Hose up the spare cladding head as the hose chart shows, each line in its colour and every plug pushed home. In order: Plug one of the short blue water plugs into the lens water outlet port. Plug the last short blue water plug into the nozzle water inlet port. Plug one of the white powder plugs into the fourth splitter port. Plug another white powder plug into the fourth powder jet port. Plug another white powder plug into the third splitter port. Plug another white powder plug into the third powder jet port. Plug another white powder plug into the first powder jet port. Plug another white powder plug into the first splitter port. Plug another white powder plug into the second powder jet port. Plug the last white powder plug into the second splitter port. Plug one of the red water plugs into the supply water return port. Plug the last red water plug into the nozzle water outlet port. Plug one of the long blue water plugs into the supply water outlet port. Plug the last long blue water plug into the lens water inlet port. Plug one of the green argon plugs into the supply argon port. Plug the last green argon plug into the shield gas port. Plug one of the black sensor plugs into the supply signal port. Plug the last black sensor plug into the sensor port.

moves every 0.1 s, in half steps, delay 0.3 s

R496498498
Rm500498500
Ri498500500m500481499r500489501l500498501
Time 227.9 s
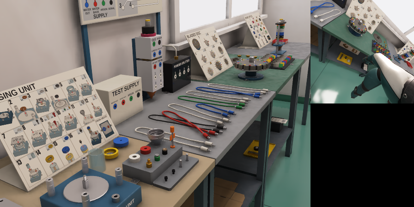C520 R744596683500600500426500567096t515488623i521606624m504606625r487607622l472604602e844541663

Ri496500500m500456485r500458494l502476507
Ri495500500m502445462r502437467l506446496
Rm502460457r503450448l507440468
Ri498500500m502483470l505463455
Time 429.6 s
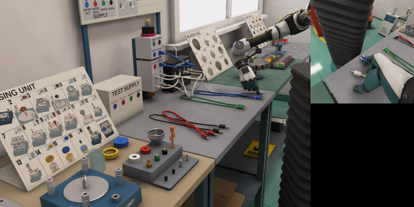C520 R623631648540591495489500401051t515502625i515591626m506544575r490540566l479539560e673551667

Rt500502499i500498497
Rt501507494i501490485
Rt500510487i501488483
Rt500511484i501490487
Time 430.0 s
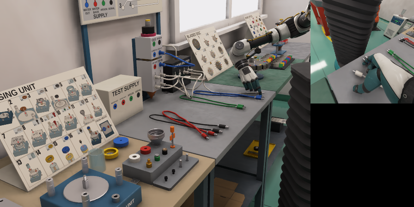C520 R624631648541591499497500400051t515502625i515591626m506544575r490540566l479539560e673554666

Rt501510488i501490495
Rt501512494i501490499
Rt501509498i501494500
Rt501503499i501496500
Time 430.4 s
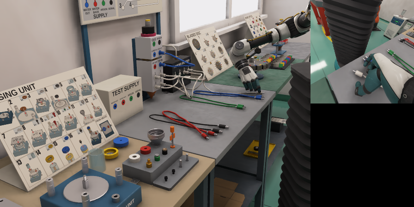C520 R624631648541591499498500400033t516513613i516578609m506544575r490540566l479539560e673554666

hold
Rt500499500
Rt500503500
hold
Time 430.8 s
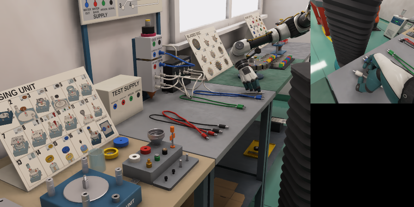C520 R624631648541591499497500400017t517524607i517568608m506544575r490540566l479539560e673554666

Rt500501499i500498499m500500499
Rt500503499i500495498m500500498r500500499l500500498
R501498497t500501499i500498499m500500499r500500501l500499500
R503506498t500504499i500497499m500500499r500500499l500500499
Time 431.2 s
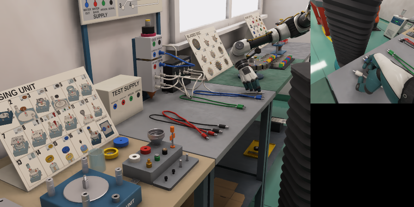C520 R624631648541591499497500400015t517526607i518567608m506544575r490540566l479539560e673554666

R506512498t500500501i499503501m500500501r500500501l500500501
R508516497
R508516497
R506514498
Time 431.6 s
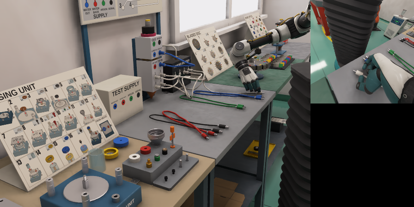C520 R625633648541591499497500400010t517528605i518564607m506544573r490540565l479539559e673555666

R503510498
R503506498
R501500497
hold
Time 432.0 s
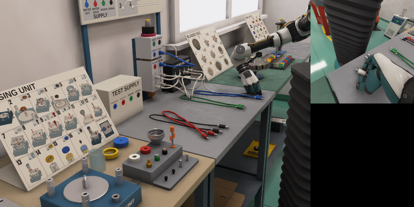C520 R626636648541591499497500400013t517527607i517567608m506544574r490540566l479539560e675559664

hold
R501498497t500505500i500495500
R499496498
Ri501495500
R501496497i501495500
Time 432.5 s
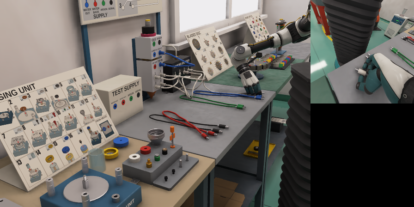C520 R626637648541591499498500400013t517527606i517567608m506544574r490540566l479539560e675560663

R501496497i501495500
Rt500501500i500495500
Rt500502499i500496498r500500499
Rt502512494i502489493m500500498r500500497l500500498
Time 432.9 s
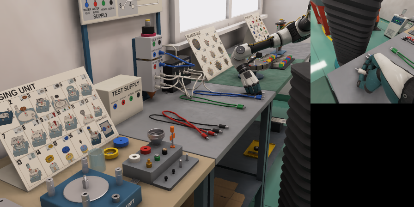C520 R626637648541591499497500400005t517532606i518561608m506544574r490540566l479539560e675560663

Rt503520488i504482487m500500497
Rt503521487i504481486m500500497r500500497l501500497
Rt503522487i505479486m500500497r500500497
Rm500500497r500500497l501501498
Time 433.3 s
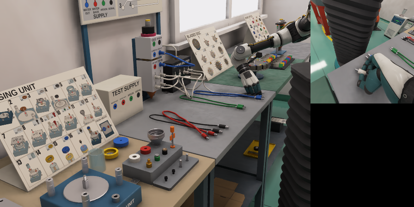C520 R626637648541591499497500400003t517533606i518558607m506543573r490540565l479539559e675560663

R499498498m500500497r500500497l501500498
Rm500500497r500500497l500500498
hold
R499496498m500500497r500501497l500500498
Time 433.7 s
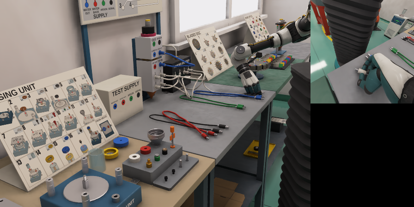C520 R626637648541591499497500400001t518535605i518558607m506544569r490540561l479540556e675560663

hold
hold
R501476502m500501498r499501499l500501499
R501452504
R495438503500506500500
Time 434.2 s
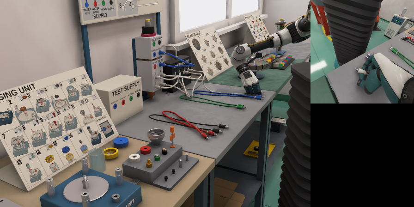C520 R626637648541591499497500400001t518535605i518558607m506544565r491541557l479540553e675560663

R484434501502514499500r500502499l500501499
R461444507507530496500
R441462516511548495500
R430474525513558494500
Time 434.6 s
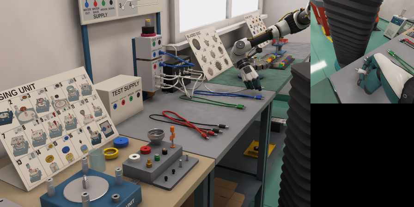C520 R626629649540591498496500400001t518535605i518558607m506545563r490541557l478541552e672546669

R430476528514558496500
R432478528515556497500
R432478531515554497500
R433476533512554497500
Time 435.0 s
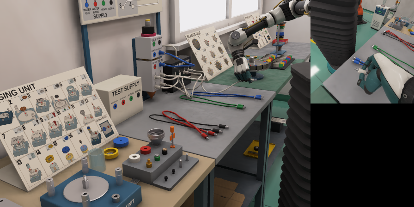C520 R614620652543590492465508407001t518535605i518558607m506545563r490543556l478541551e667534671

R434476535511554498500
R437474535511556498500
R441474535509554499500
R454478528507544500500
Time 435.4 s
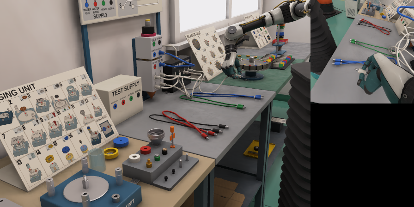C520 R599615659540590484431518430001t518535605i518558607m506545563r490543556l478541551e666537671

R469484518503530501500
R485490510503516501500
hold
R501496497
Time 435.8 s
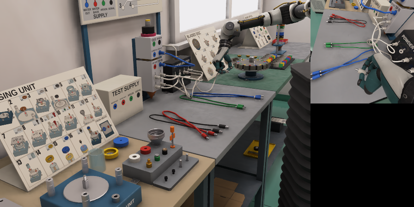C520 R586611666533591475410522462001t518535605i518558607m506545563r490543556l478541551e665539670

hold
hold
hold
hold
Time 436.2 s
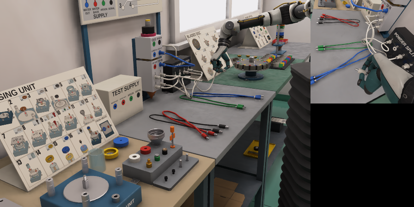C520 R584610668531591473408523469001t518535605i518558607m506545563r490543556l478541551e665539670

hold
R503496498
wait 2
B500501501
B505507509
